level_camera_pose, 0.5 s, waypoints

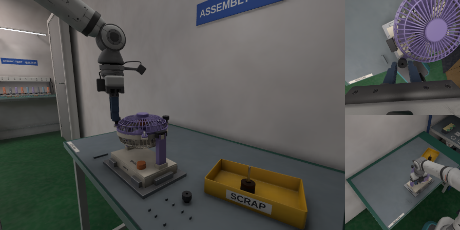R -179 106 518, 0 100 -1, 43 0 -90, 26. Base. Camera 275, 0 19 98, 100 -1 0
R455527380500600499543500410026 B500500500

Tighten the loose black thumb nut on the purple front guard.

R455527381500600499451499413010
